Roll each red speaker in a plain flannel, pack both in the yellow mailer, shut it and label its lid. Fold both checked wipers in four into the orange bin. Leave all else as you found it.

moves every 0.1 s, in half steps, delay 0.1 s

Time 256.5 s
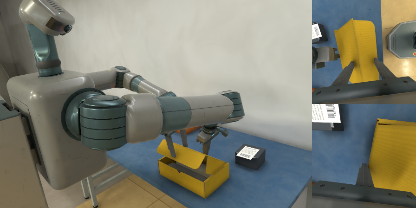C518 R545671534491595529425513435000e546569437 L510645505513598513429518432078e442556554

L501512502521500478496
L502512503523500477500
L502512503524500475497
L504512502525500473500e514522488
L502512503523500474497e516522484
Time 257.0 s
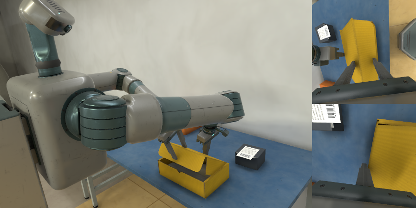C518 R545671534491595529425513435000e546569437 L510647505528592527433539437068e444559552

L503512500523500474500e518530480
L503514500521500475500e516532481
L502516499523500477500e517542478
L499516498521500478500e515540480
L498516497517500483500
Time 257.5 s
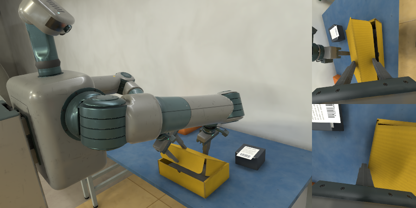C518 R545671534491595529425513435000e546569437 L511650506543581541441559445066e447565549

L496516498514500485497
L495514496
L496508498505500494500
hold
hold
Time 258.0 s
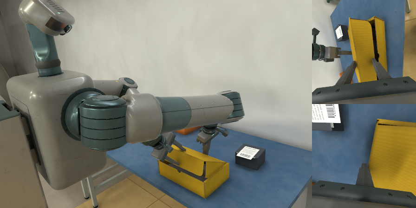C518 R545671534491595529425513435000e546569437 L510653505550572548447569451064e449571546

L499500498
hold
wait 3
L499502498503500498497
L499506498502500496493
L498508497
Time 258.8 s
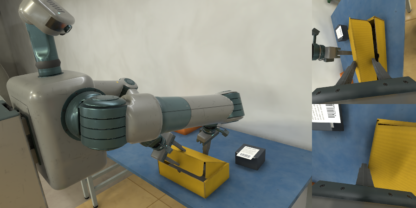C518 R545671534491595529425513435000e546569437 L510653505551571548448570451057e449572545

L496508498500500500494
L496508498498500504500
L496508498495500506495
L496508498490498510500
L496508498488498514497
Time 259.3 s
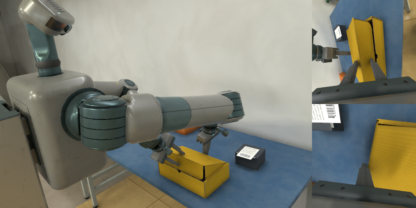C518 R545671533491595529425513435000e546569437 L510655505550572547447569451048e449573545

L497508500486500515500
L497508500488500514500
hold
hold
hold
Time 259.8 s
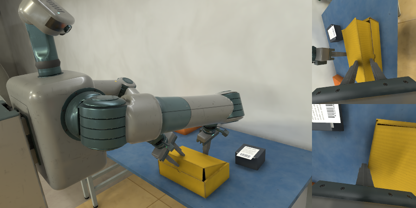C518 R545671534491595529425513435000e546569437 L509657504544580541442560445046e447571547

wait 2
L500502500498500501504
L499506498493500507500
L495510496488500514507
L491514491481500521500e491484511
L487518489479500525503e491484511
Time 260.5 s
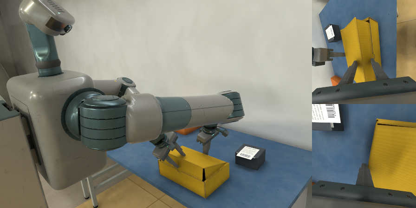C518 R545671534491595529425513435000e546569437 L509657504541582539440557444054e447570548

L486522488475500527500e491484511
L486524488475500527500
L489524488474500526500
L491524491476500525500
L493524493481500521500
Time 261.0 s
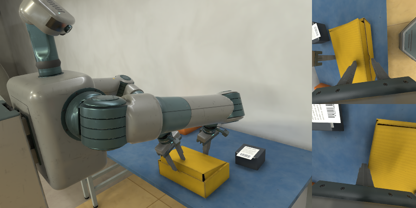C518 R545671534491595529425513435000e546569437 L507662502526593525432536436058e445568550

L494522495486500518500
L495520496489500513500
L498516497
L499514498495500503500
L499512498
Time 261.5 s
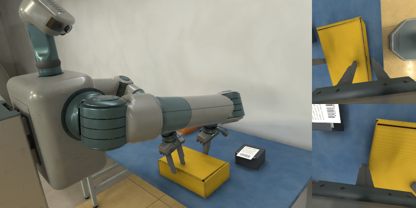C518 R545671534491595529425513435000e546569437 L506666501515598514429520433058e444569551

hold
hold
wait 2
L499496498
L499492498
L499486498
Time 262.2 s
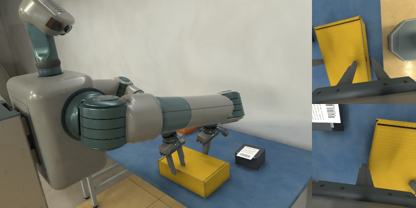C518 R545671534491595529425513435000e546569437 L506668501514598513429519433057e443570550

L499480498
L499476498
L499476498
hold
L497490500
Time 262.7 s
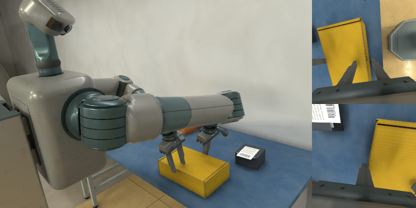C518 R545671534491595529425513435000e546569437 L506664501514598513429519433057e443568551

L497496500
hold
hold
R504478499 L495488503
R513460501500500500508 L493478510
R525442497502500496500 L487466519
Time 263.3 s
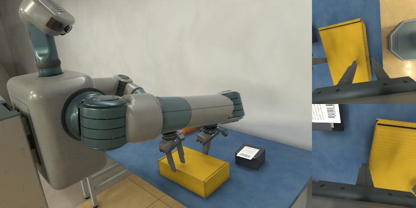C518 R545671534491595529425513435000e546569437 L506663502514598513429519433057e443567551

R533438491506498491505 L484462526
R542446480509498481500e526450471 L483464532498500501500
R551454471513496474500e531442461 L486470535494500502500
R557464459515496470500 L489476537490500503500
R561468452517496468504 L491480539490500503500
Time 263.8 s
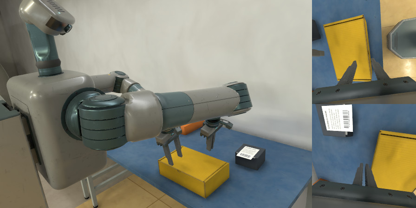C518 R552660532499594533427522435009e551560432 L504657507514598512428518433057e438562556

R564472445517496468500 L496480542490500503500
R566474441518496467500 L499480543490500503500e465482523
R563478440518496467500 L502482548488500504500e468482520
R561482444518496467504 L506484550487500502500
R555484453518496467500 L508486553487500502500
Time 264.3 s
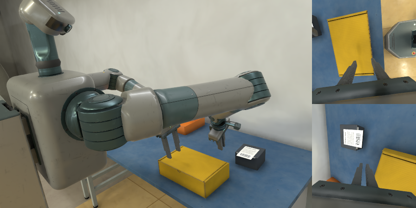C518 R566655522518587545437545437013e559551418 L503653515512599504428512431057e430559561

R551488461520496469500 L512486558488500501500
R546492468524494471500 L516488560490500503500
R542496473525494473503 L517492562490502503500
R541502475527492473500 L519494558490502503500
R539506479529492475500 L519494555491500501500
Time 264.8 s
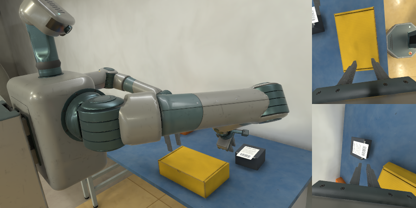C518 R576653514533575558450566444020e564558403 L505651527510599496428504431057e424558564

R540510481529490475500 L518496546493500500500
R539512482529490475503e488594432 L513498535494500499500
R536516484527490473500e481598435 L506498523
R531520485527490473500e474604443
R525522487529492475500e465612447 L500498503500500500500
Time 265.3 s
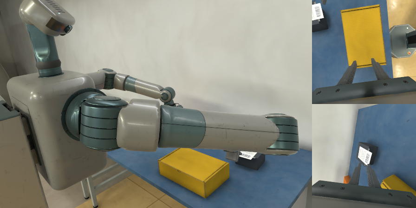C518 R584655511540556573466583455023e564575388 L508651536510599490427500431057e423559564

R522522489530492474500e456618452
R517522493530492474500e445624458
R509524496529492475500
R504526499530494476500
R500528500529498479500e427618493
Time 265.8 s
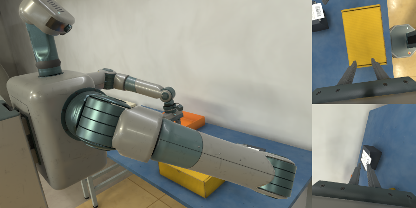C518 R589660510543533584483594472023e556598378 L509651537510599490427500431057e423559564

R496530501529500482500e430604508
R491528504527500483500
R490526507524500485500
R489520508519500489500
R490512507514500492500
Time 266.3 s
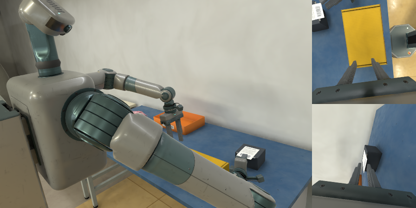C518 R589667510545511589495599490023e543617378 L509651537510599490427500431057e423559564

R492504503
hold
hold
hold
hold
hold
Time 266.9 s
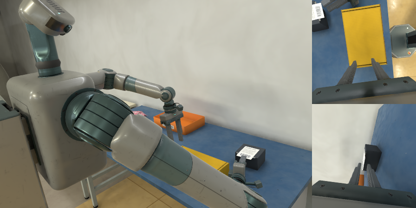C518 R588669511545504589498600496023e540620381 L509651537510599490427500431057e423559564

R497496500
R497494500
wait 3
R501496504
R503496510
R507496520
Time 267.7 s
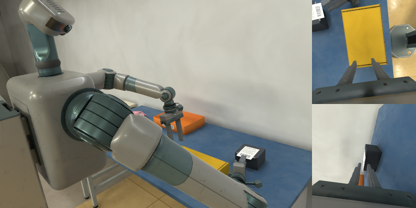C518 R588668511545504589498600496023e540620381 L509651537510599490427500431057e423559564

R511496526
R515496531
R515496531
R512498524
R508496519
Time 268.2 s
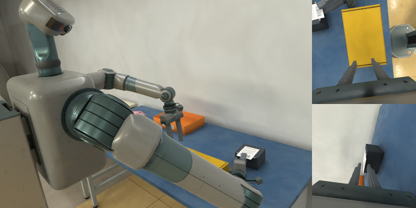C518 R591668517545504589498600497023e540619387 L509651537510599490427500431057e423559564

hold
R501498504
hold
R497498500500500500493
hold
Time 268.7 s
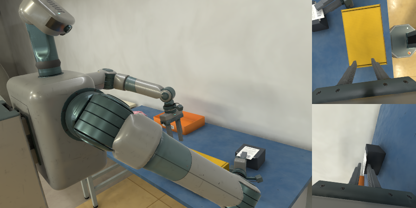C518 R592668519545504589498600496023e540619390 L509651537510599490427500431057e423559564

R497496500500500500494
hold
R497496500500500500496
hold
R498498497500500500497
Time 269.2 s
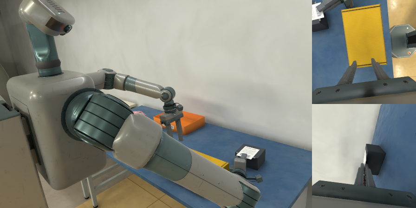C518 R592668519545504589498600496003e540619390 L509651537510599490427500431057e423559564

hold
hold
hold
R496494498497500500500
R496490498
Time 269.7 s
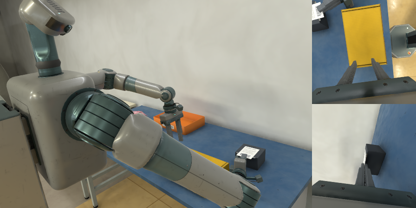C518 R592668519545504589498600496000e540619390 L509651537510599490427500431057e423559564

R499484498496500501500
R499478498494500502500
R502472499491500504500
R500466500489500505500
R499462498491498504500
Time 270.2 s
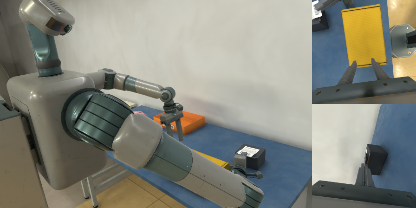C518 R592665519545509589496600493000e541618388 L509651537510599490427500431057e423559564

R497458502492498503500
R498456501
R498458501
R497468500
hold
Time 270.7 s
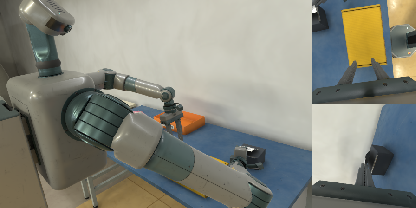C518 R593658519544513589494599488000e545614383 L509651537510599490427500431057e423559564

hold
hold
hold
R487484495501500502500
R472470488501500504500
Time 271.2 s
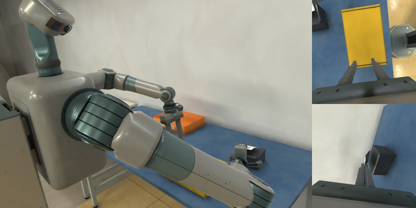C518 R592656519544513589494599488000e546613383 L509651537510599490427500431057e423559564

R452456480502500506500
R437450476500502507500
R423462474499502506500
R417476476499502506500
R411492478498502504500e500498483
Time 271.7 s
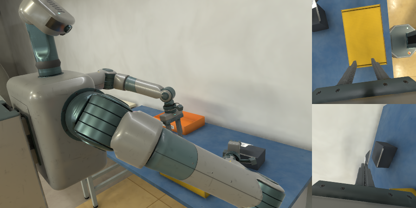C518 R582649515544515588490599488000e549609377 L509651537510599490427500431057e423559564

R406498478e496506488
R403498481498504501500
R400500480
R400498483498504501500
R398498484
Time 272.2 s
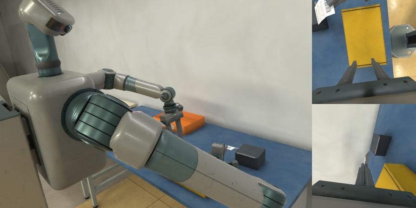C518 R564649511546517587488598487000e548610373 L509651537510599490427500431057e423559564

R395498487500504503500e480526509
R396498488e479528515
R395500491498504504500e475530520
R398500491
R398498494
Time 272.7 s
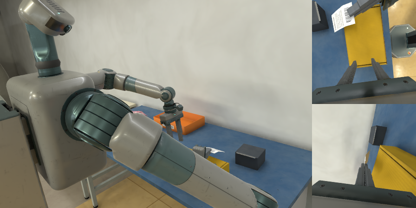C518 R543649508548519586486598487000e544616374 L509651537510599490427500431057e423559564

R401502495498502501500
R408506499
R420514501
R435516505e470530526
R451516503
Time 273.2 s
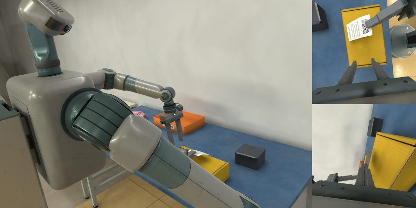C518 R525650507549520585485598486000e537624378 L509651537510599490427500431057e423559564

R470520502498500501500
R484526499497500502500
R490524497493500507500
R492520496489500513500
R494516495486500518500
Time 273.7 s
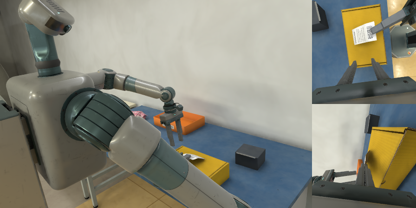C518 R520655507548523584483597483000e533627380 L509651537510599490427500431057e423559564

R494516495484500519500
R494516495481500521500
R494516495481500521500
R497516495481500521500
R497516495481500518500
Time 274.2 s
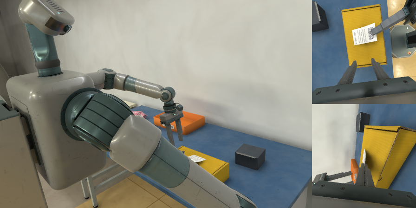C518 R519659507544539581470591472000e535625382 L509651537510599490427500431057e423559564

R498518497483500517500e521478519
R499514498486500515500
R499510498489500513500
R499506498491500509500
R499502498
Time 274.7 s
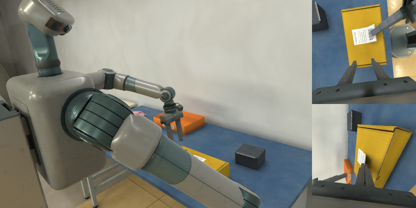C518 R519662506539552576461584463000e538622384 L509651537510599490427500431057e423559564

hold
hold
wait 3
R499500498
hold
hold
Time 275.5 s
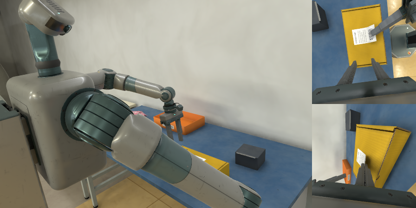C518 R519662506539554575460583461000e539621385 L509651537510599490427500431057e423559564

L518498480501500502492
L540500459502500503478
L568504434506500505500e598502448
L582508419507500507490e618506431
L584514418510500507500e619504423
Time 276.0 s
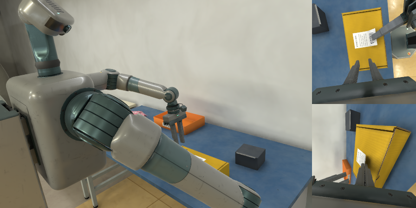C518 R519662506539554575460583461000e539621385 L514651532508599491427500431035e430559561

L574520425510500507495
L557526442510500507500
R499498498 L543530457510500507500
L526534474509500506500
L514538485
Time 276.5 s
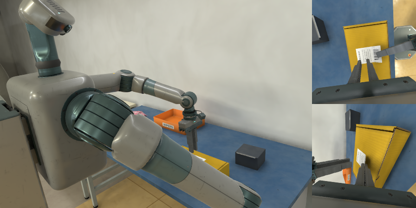C518 R519663506539554575460583461000e539621385 L528655519502600497427499431020e450561547

L504542495504500502500
L499542498
L497536500
L497528500
L499518498
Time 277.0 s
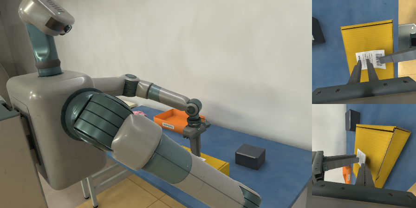C518 R519663506539554575460583461000e539621385 L530664517500600500427500431020e454567542

L499510498
L499504498
hold
hold
R500494500500500500510
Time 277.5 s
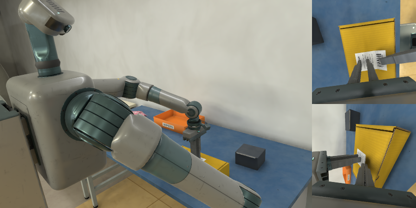C518 R519663506539554575460583461000e539621385 L530666517500600500427500431020e454568542

R501492502500500500514
R501492502
R500490500
R498488497
R494486487
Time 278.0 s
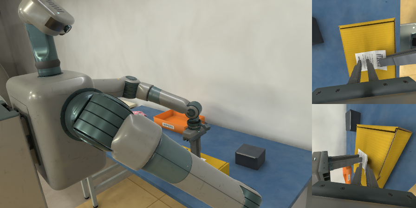C518 R519662507538554575459583461014e539620385 L530666517500600500427500431020e455568542

R488482479
R485478472
R479472463
R476468456
R471464452
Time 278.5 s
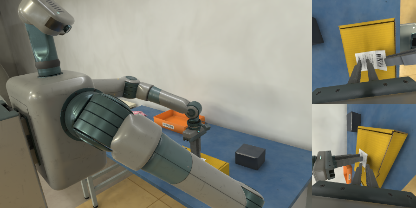C518 R517658503539554575459583461014e540620383 L530666517500600500427500431020e455568542

R472466454
R481474467
hold
hold
R497498500
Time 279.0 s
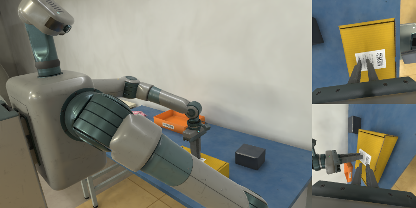C518 R513653495538554575459583461014e540620378 L530666517500600500427500431020e455568542

hold
hold
hold
hold
R497500502
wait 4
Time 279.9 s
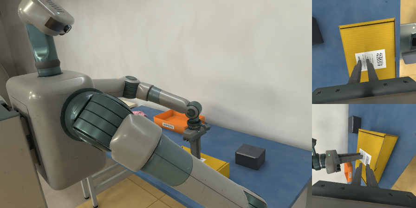C518 R513653495538554575459583461014e540620379 L530666517500600500427500431020e455568542

R504496492496502501500e512488506 L496496498498500501500
R510494486490504503504 L494490495497500502500
R518490477482506506500 L487488489
R522488472476506507503 L481488484
R524486468471508508500 L478494483
R526486467469508508503 L484502487
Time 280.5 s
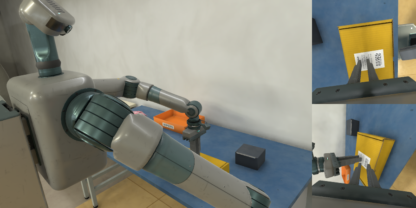C518 R516652492539561569456579456021e543617380 L529665516499600499427498431020e454568542

R526486467469508508500 L490510493
R527484469469508508500 L493512497
R527484469470508509500 L497510500
R525484470470508509505 L497504500e504502495
R526484471470508509500 Le505502494
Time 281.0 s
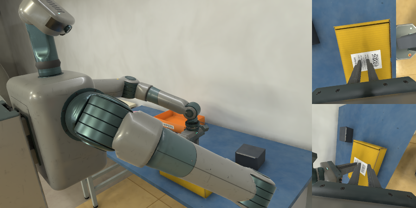C518 R521649486539576553450565443024e548610385 L528666514499600499427498431020e453568543

R526482474470510509500
R524482475471508511500 L493496497
R523480477473508514505 L489488491
R523480477475506520500 L473484480
R524478478477508523500 L460482465
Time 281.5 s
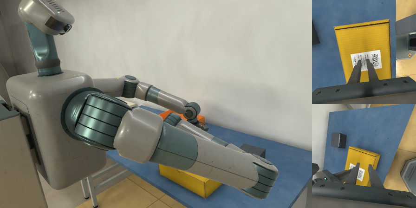C518 R527646481535587534443549434034e552603390 L527666514499600499427498431020e453568543

R523478481479506525500 L454492459
R523478484480506524504 L457502460
R525478487480506524500 L469510473e497506502
R526476489480506524500e523454508 L480514485e502506499
R526476491481506526500e527440510 L490514493
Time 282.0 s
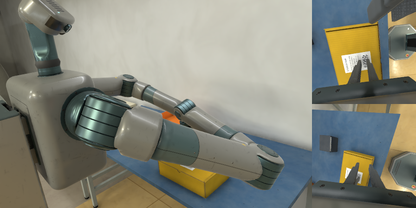C518 R532642477522596519433528431038e555596391 L520665507499600499427499431020e451567546

R526474491481506526504e530428511 L493510497
R524476493482506523500 L496506498
R521476495483506522500
R517480496487504516500e509468516
R512484499490504514500e508472511
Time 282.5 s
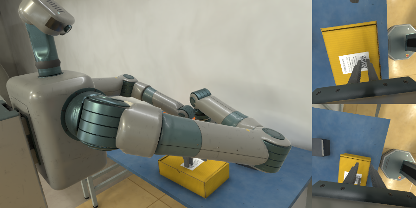C518 R538638476506600505428508431042e560585393 L519666507499600499427499431020e451567545

R507490500
hold
hold
R499496498
hold
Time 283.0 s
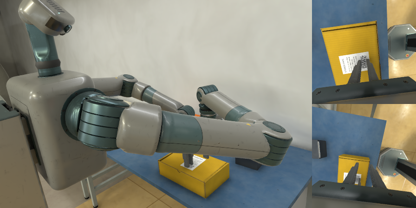C518 R540636475500600500426500433042e561581394 L519666507499600499427499431020e451567545

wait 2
L496484498498500501503
L496462498498500501506
L497434502
L493418505500500500504
L484414512
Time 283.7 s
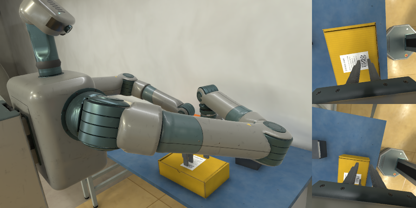C518 R540636475500600500426500433042e561581394 L519662506499600499427498431026e450564546

L471416521500502500504e472448530
L456420534e459442539
L440426547502502499504e445444547
L424434559
L414440569502502499503
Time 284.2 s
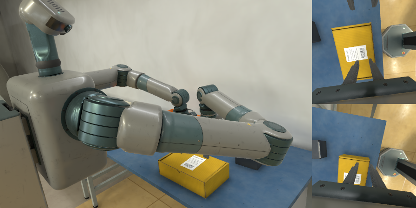C518 R540636475500600500426500433042e561581394 L513646511499600499427499432038e444553553

L409450572
L409462572
L419474562
L434484552
L459490532e457490519
